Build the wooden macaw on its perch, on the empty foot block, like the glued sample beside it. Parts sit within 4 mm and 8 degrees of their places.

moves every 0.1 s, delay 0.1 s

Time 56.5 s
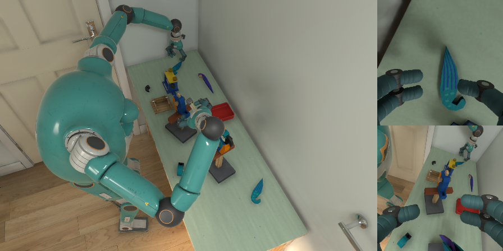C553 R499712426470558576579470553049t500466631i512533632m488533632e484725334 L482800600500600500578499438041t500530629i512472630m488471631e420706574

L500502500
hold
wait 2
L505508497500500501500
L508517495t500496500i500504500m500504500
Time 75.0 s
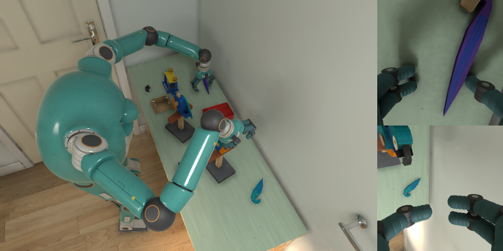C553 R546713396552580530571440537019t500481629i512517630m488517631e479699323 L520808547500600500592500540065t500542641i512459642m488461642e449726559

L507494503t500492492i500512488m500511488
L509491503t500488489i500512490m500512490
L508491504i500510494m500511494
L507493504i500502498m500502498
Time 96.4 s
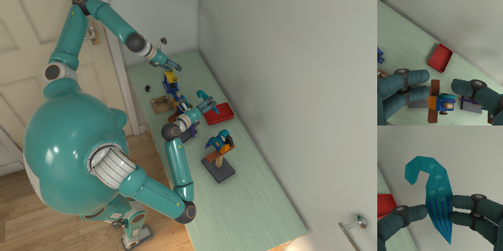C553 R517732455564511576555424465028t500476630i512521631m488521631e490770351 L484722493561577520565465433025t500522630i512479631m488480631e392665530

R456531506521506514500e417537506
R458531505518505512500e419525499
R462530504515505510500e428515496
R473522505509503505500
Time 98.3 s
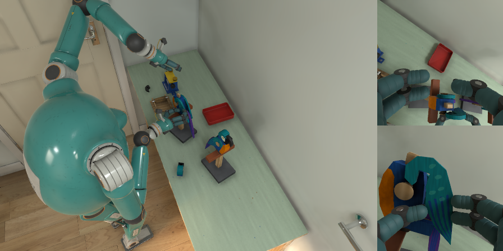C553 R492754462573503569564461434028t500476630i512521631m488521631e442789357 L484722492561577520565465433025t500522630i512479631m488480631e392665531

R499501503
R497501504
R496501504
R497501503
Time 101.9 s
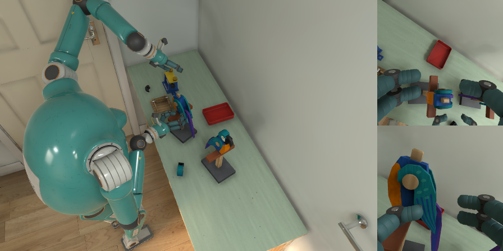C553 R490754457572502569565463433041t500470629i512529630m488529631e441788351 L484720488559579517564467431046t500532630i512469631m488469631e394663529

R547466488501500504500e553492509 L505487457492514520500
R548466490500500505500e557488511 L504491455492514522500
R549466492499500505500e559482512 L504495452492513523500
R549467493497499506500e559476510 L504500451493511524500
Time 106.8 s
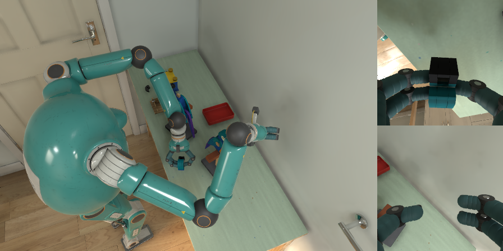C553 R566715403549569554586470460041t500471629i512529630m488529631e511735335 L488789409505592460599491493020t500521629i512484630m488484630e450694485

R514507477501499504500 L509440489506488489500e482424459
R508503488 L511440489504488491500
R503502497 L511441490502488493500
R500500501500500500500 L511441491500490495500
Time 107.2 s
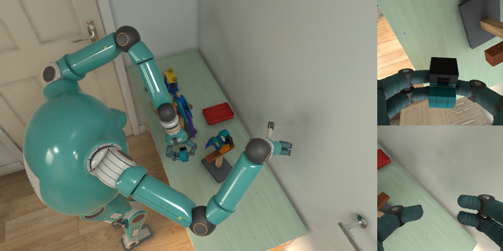C553 R573718393542571556589478461041t500471629i512529630m488529631e510733329 L493764406527592472596474509020t500521629i512484630m488484630e443661469

L510443492498492497500
L509451493498494499500
L507462494499496500500
L504479497499498500500
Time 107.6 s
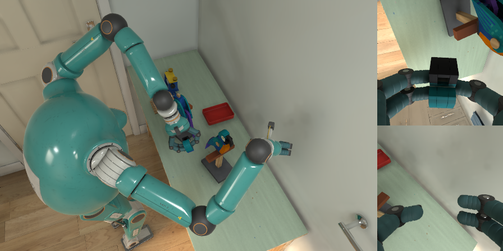C553 R573718393542571556589478461041t500471629i512529630m488529631e510733329 L497740402535590475593470522020t500521629i512484630m488484630e435649468

hold
hold
hold
L500500500
hold
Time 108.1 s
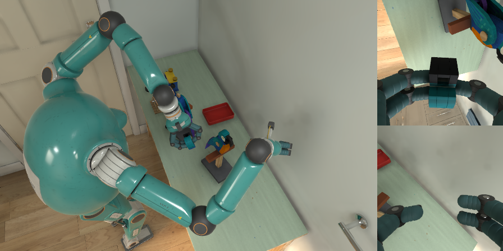C553 R573718393542571556589478461041t500471629i512529630m488529631e510733329 L498735401536590475592470524020t500521629i512484630m488484630e434648468

B500503502
B501508505
B502513510
B502518514
B502523517
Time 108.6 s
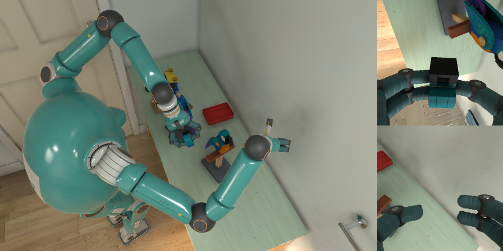C553 R572718398541571557590478462041t500471629i512529630m488529631e509733334 L497735405536590476592470525020t500521629i512484630m488484630e432648472

B502527519
B503531521
B503533524
R500500501 B503535525
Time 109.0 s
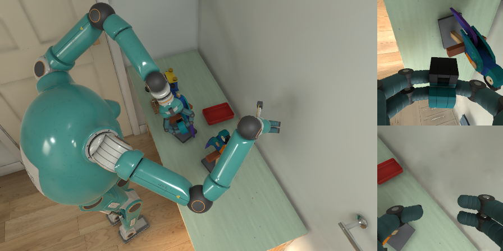C553 R566718418538571559592478468041t500471629i512529630m488529631e507733350 L491735421537590478590470530020t500521629i512484630m488484630e422648484

B503536526
B503535526
B503534525
B503533524
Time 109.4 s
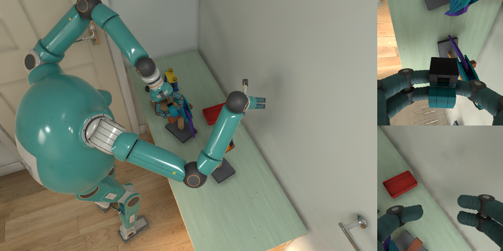C553 R556718445533571562594478475041t500471629i512529630m488529631e503733373 L481734442539590481588470538020t500521629i512484630m488484630e407648499

B503531523
B503528520
B502524517
B502519514
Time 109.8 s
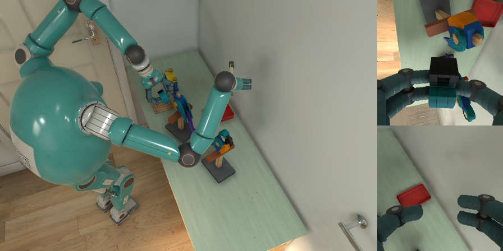C553 R544718471528572564596477482041t500471629i512529630m488529631e497733396 L470734462541590484585470544020t500521629i512484630m488484630e391648513

B501514511
B501509507
hold
hold
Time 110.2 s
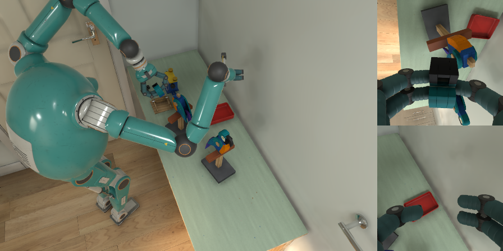C553 R540718479527572565596477485041t500471629i512529630m488529631e495733401 L465734468541590485583470547020t500521629i512484630m488484630e387648517

hold
L515497503497496501500
L529493508493491502500
L538493511487488506500
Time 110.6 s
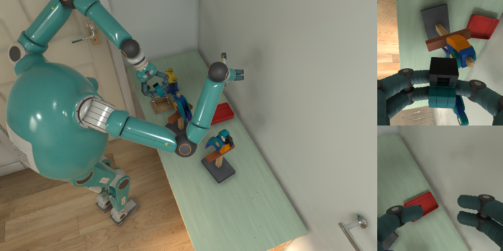C553 R540718479527571565596478485041t500471629i512529630m488529631e495733401 L468734468541590485582471549020t500521629i512484630m488484630e388650517

L539495511483487509500
L531501510485490509500
L521505507490494506500
L510509503495497503500
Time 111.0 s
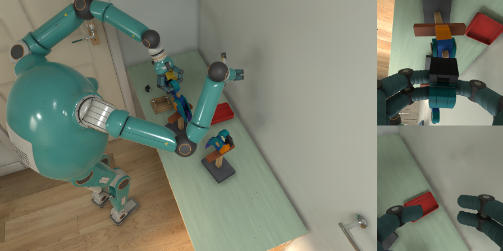C553 R540719479527572565596478485041t500471629i512529630m488529631e495733401 L484732472533590472575493566020t500521629i512484630m488484630e397665521

L503511501
L500507500
hold
L500500500
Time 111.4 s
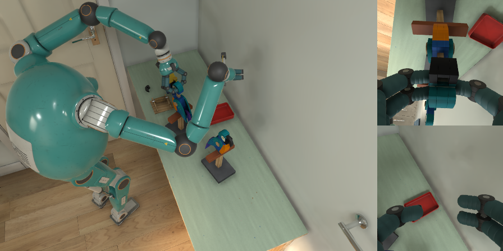C553 R540718479527571565596478485041t500471629i512529630m488529631e495733401 L486736473532590469573498568020t500521629i512484630m488484630e399671521

hold
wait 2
L500501500
L500503499
L500505499499500501500
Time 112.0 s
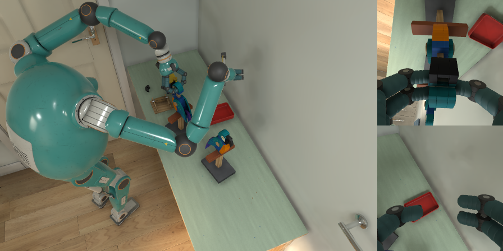C553 R540718479527571565596478485041t500471629i512529630m488529631e495733401 L486736473532590469573498568020t500521629i512484630m488484630e399671521

L500505499499500502500
L500505499
L500505499500500501500
L500506500
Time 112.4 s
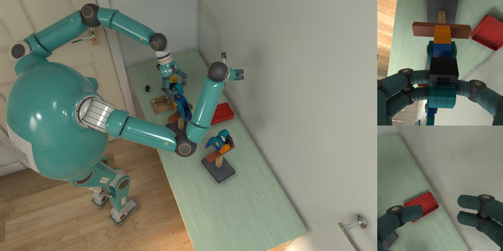C553 R540718479527571565596478485041t500471629i512529630m488529631e495733401 L486738472530590468573500568020t500521629i512484630m488484630e400672520

L500505500t500487494i500512493m500512494
L500505500
L500505500
L500505500
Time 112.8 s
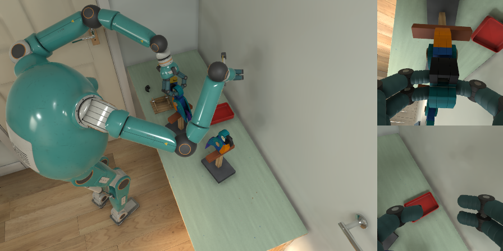C553 R540718479527571565596478485041t500471629i512529630m488529631e495733401 L486741472530590468573500568020t500521629i512484630m488484630e401674520

L500504500
L500504500
L500505500
L500505500
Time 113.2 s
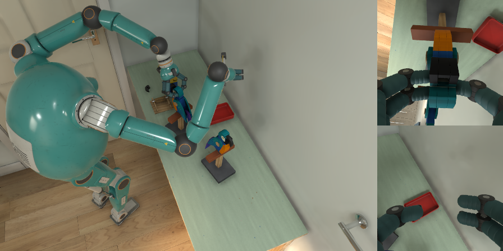C553 R540718479527571565596478485041t500471629i512529630m488529631e495733401 L486743472530590468573500568020t500521629i512484630m488484630e401675520

L500505500
hold
L500502500
hold
L500500500
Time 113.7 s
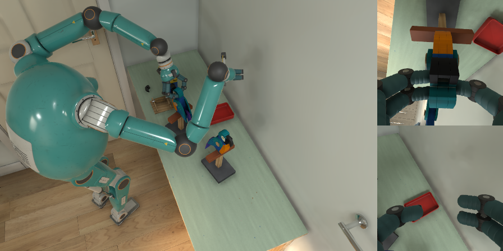C553 R540718479527571565596478485041t500471629i512529630m488529631e495733401 L486744472530590468573500568020t500521629i512484630m488484630e401675521

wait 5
L500500501
L500500501500501500500
L500500501500502501500
L500500500500503501500
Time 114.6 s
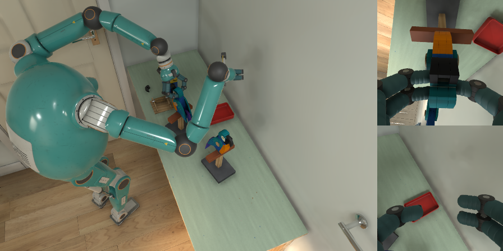C553 R540718479527571565596478485041t500471629i512529630m488529631e495733401 L486744472529590468574500568020t500521629i512484630m488484630e401675521

L500501500500503500500
L500501500500503500500
L500500500500502500500
hold
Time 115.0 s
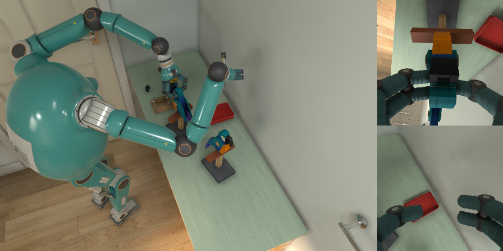C553 R540718479527571565596478485041t500471629i512529630m488529631e495733401 L486744472527590466577501564020t500521629i512484630m488484630e402677521

hold
L500500500500498500500
L500500500500496500500
hold
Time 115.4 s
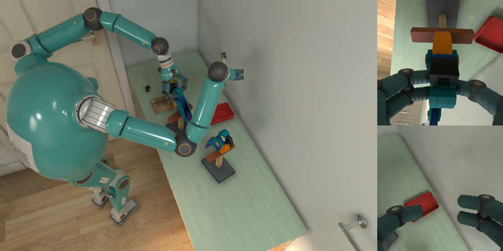C553 R540718479527571565596478485041t500471629i512529630m488529631e495733401 L486744472528590467575501566020t500521629i512484630m488484630e402677521

L500500500500499500500
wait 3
Lt500493497i500506497m500506497
L500499500t500500499i500501500m500501500
Lt500502500i500499500m500499500
Lt500502500i500497500m500497500
Lt500503500i500496500m500496500
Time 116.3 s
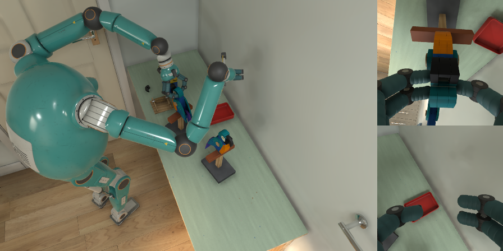C553 R540718479527571565596478485041t500471629i512529630m488529631e495733401 L486744472529590467574501567024t500524629i512483631m488483631e401676521

Lt500507500i500491500m500490500
Lt500505500m500492500
Ri500499500m500499500 L498496502t500502500
L496489505
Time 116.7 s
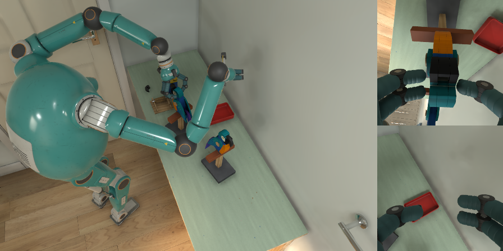C553 R540718479527571565596478485041t500471629i512529630m488529631e495733401 L486743472529590467574501567038t500529629i512474631m488474631e401676521

L492481510501498500500
R499500501 L487475515502495502500
R491500506496501496500 L482470526504490503500
R480502514491502490500 L479470536505487504500
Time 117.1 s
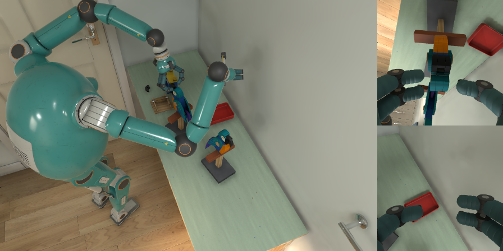C553 R539719480527572564596477485040t500471629i512528630m488528631e495733402 L482734478529591471570500571038t500528629i512473631m488473631e397669524

R467504522486501485500 L478471544506485505500
R458508529482501483500e509476510 L479474547507485505500
R455512530480500484500e511471521 L481476549508487505500
R456516528479499485500e509478537 L483477550508489504500
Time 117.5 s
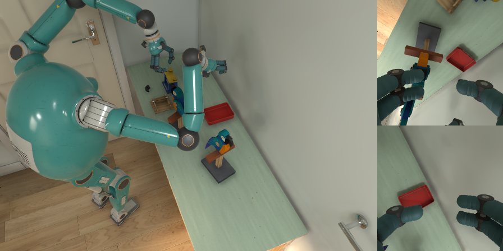C553 R524721490546576546588453492040t500471629i512528630m488528631e497727404 L473722498528595487553496585038t500528629i512473631m488473631e387656528

R459517527478497488500e507478545 L486479551508490503500
R461517525478496490500e504473545 L488481553508492502500
R465517522480495492500e501472542 L490483555508495501500
R468517520482494494500e499469538 L492484555508498500500
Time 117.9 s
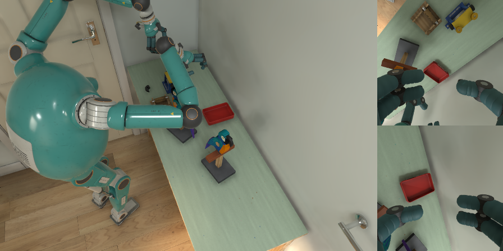C553 R507729500559578523577438513040t500471629i512528630m488528631e501716422 L467713522525597502541487590038t500528629i512473631m488473631e379650532

R468520520481493497500e495466539 L494488556507501499500
R466521521479491498500e490467545 L497488557507503497500
R463523523477488499500e485476549 L499490558506505495500
R462528523477486500500e481486550 L501496558506508494500
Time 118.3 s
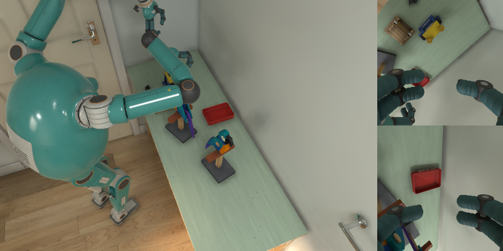C553 R492737509562578506570441541040t500471629i512528630m488528631e498701441 L466707547529595511543477587038t500528629i512473631m488473631e374650538

R463527524479483502500e479484544 L505496558505509493500
R464528523480481505500e477482539 L507500558504510493500
R466527522481480506500e477482534 L510504557504511493500
R468526521483479507500e477483530 L512507554503511493500
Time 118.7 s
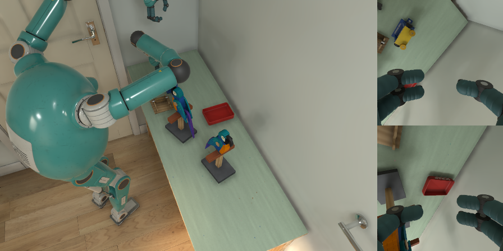C553 R476750519559581496556463574040t500471629i512528630m488528631e489694461 L469706572540591512552466579038t500528629i512473631m488473631e372658547

R471527519485478508500e479489525 L511509541502507495500
R473526519487477508500e483500520 L509505526502503497500
R473526518489476508500 L505501512501501498500
R474527517490475508500 L502502504
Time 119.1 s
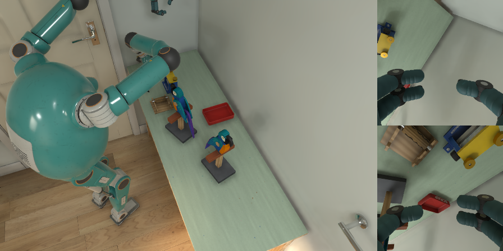C553 R463761528551586496529487595040t500471629i512528630m488528631e479690473 L474708588547588509557461573038t500528629i512473631m488473631e379671550

R476527517492474508500
R477527517493474508500
R478527517493474507500
R479527517494474507500
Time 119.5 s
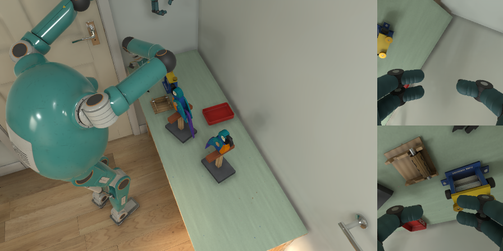C553 R452774535541591503491501600040t500471629i512528630m488528631e475698479 L474709588548587509557461573038t500528629i512473631m488473631e380672549

R479528517496473507500
R480528517497473507500
R482529518497473507500
R482531518498473506500
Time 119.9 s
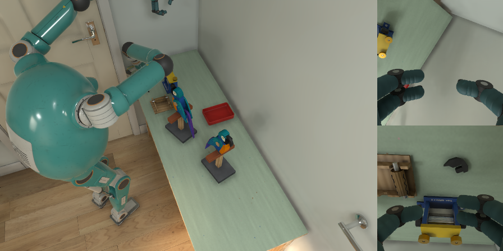C553 R443786543528595510452504588040t500471629i512528630m488528631e472706482 L474709588548587510556461573038t500528629i512473631m488473631e380672549

R486529516499475505500
R490526514500478505500
R495520509500486503500
R499515504
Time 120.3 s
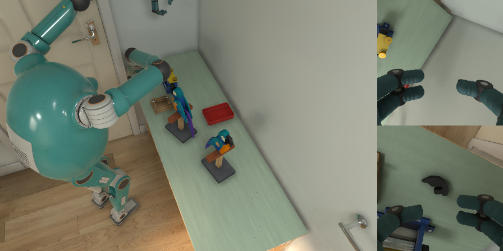C553 R437799550515597516425501566040t500471629i512528630m488528631e469715483 L474709588548587510556461573038t500528629i512473631m488473631e380672549

R500508501501499500500
R500503500
R501500500500500500500
hold
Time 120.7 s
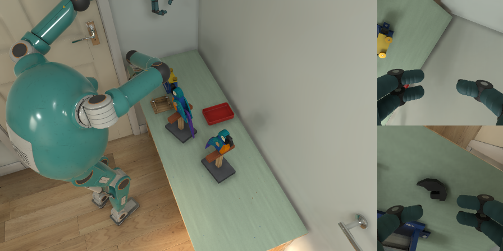C553 R437801551515597517423500564040t500471629i512528630m488528631e468717484 L474709588548587510556461573038t500528629i512473631m488473631e380672549

hold
R500508499
R501515499t500504500i500496500m500496500
R502517499500500501500t500503499i500498499m500498499
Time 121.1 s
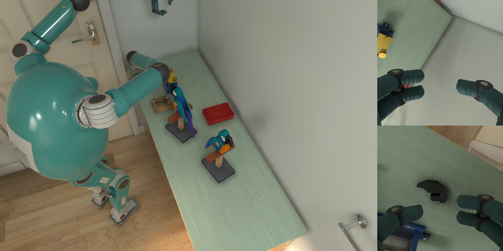C553 R437804551515597517423500564040t500471629i512528630m488528631e468718484 L474709588548587510556461573038t500528629i512473631m488473631e380672549

R502514500t500503500i500497500m500497500
R501511500t500503500i500495500m500495500
R501507501
R501504501t500503500i500495500m500495500
